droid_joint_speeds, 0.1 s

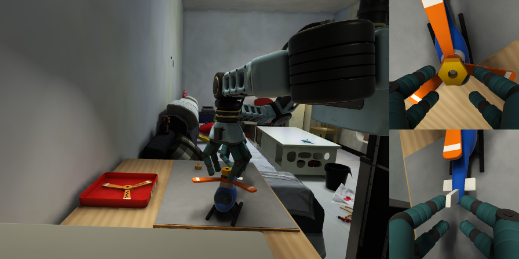R joints -6 54 -13 128 81 -76 61, 330 -151 853, -3 62 -79, 90 -33 -30, 13, tips 19 -15 131, 19 15 131, -19 15 131, -19 -15 131. L joints 84 22 -94 104 -97 86 -137, 404 16 896, 0 0 -100, -77 63 0, 44, tips 18 30 131, 19 -30 131, -19 -28 131, -19 28 131. Torso joints 686. Base. Camera 516 612 1114, -5 -98 -18, -100 5 3

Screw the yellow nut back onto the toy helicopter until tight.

[0.00, 0.00, 0.00, 0.00, 0.00, 0.00, 0.00, 0.88, 0.000, 0.000, 0.000, 0.000, 0.000, 0.000, 0.000, 0.000, 0.000, 0.000, 0.000, 0.000, -0.09, 0.04, 0.07, 0.14, -0.08, 0.07, 2.15, 0.61, 0.000, 0.000, 0.000, 0.000, 0.000, 0.000, 0.000, 0.000, 0.000, 0.000, 0.014, 0.003, 0.000, 0.000, 0.000, 0.00]
